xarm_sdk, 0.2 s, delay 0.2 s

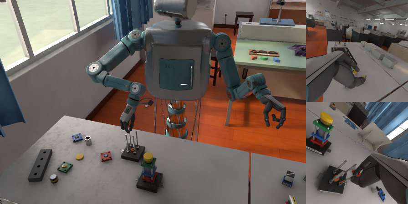R 450 -219 951, 1 0 -100, 86 -51 0, 0, tips 16 37 124, 17 55 125, 7 43 71. L 513 447 1098, 76 -20 -62, -26 -97 0, 11, tips 15 -28 124, 15 -66 125, 6 -44 74. Base. Camera 1396 92 1770, -82 -15 -55, -16 99 -4
right.set_servo_cartesian([450.5, -218.9, 950.6, 179.7, -0.1, 59.2])
right.set_gripper_position(0)
right.move_thumb(15.7, 37.0, 123.8)
right.move_index(16.6, 55.0, 125.4)
right.move_middle(6.7, 43.3, 71.2)
left.set_servo_cartesian([513.3, 446.8, 1098.2, -179.9, -51.9, -15.2])
left.set_gripper_position(102)
left.move_thumb(15.4, -28.4, 123.8)
left.move_index(14.8, -66.2, 125.0)
left.move_middle(6.2, -43.6, 73.8)
base.move(0.0, 0.0, 0.0)

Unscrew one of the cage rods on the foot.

right.set_servo_cartesian([450.8, -218.4, 950.3, 179.8, 0.0, 90.1])
right.move_thumb(16.3, 46.6, 120.5)
right.move_index(18.1, 44.6, 121.7)
right.move_middle(6.7, 43.3, 67.4)
left.set_servo_cartesian([513.2, 446.8, 1098.4, -179.9, -51.9, -15.2])
left.set_gripper_position(105)
left.move_thumb(15.2, -28.3, 123.8)
left.move_index(14.6, -65.8, 124.9)
left.move_middle(6.6, -43.7, 73.6)
base.move(0.1, -0.1, 0.0)
